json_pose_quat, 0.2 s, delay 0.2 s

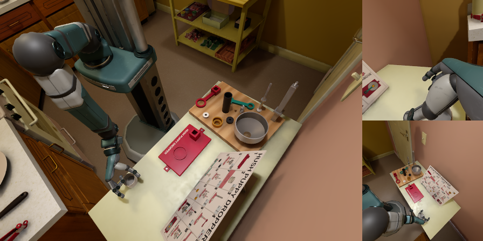R 440 374 79, 10 81 -58, 99 -12 0, 52, tips 15 0 124, 15 92 126, 6 43 74. Base. Camera 435 699 788, -41 -33 -85, -47 87 -11
{"arm": {"position": [0.440, 0.374, 0.079], "rotation": [0.306, -0.664, -0.590, -0.344], "gripper": 0.052, "thumb": [0.015, 0.000, 0.124], "index": [0.015, 0.092, 0.126], "middle": [0.006, 0.043, 0.074]}, "base": [0.000, 0.000, 0.000]}

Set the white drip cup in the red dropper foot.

{"arm": {"position": [0.419, 0.331, 0.098], "rotation": [0.300, -0.674, -0.577, -0.349], "gripper": 0.053, "thumb": [0.014, 0.001, 0.125], "index": [0.015, 0.093, 0.126], "middle": [0.006, 0.044, 0.074]}}
